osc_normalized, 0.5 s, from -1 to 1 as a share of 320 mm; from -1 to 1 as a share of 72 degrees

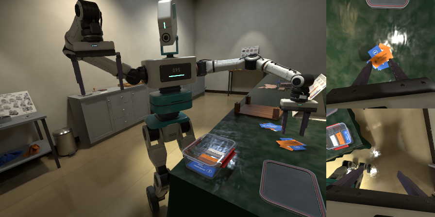R 347 -412 378, 0 0 -100, 0 -100 0, 128. L 554 434 70, 0 0 -100, -73 -68 0, 63. Base. Camera 970 -408 464, -89 33 -30, 37 93 -8

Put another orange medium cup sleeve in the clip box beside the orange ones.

[0.000, 0.000, 0.000, 0.000, 0.000, 0.000, -1.00, -0.001, -0.002, -0.058, 0.000, 0.001, -0.336, 0.02, 0.000, 0.000, 0.000]
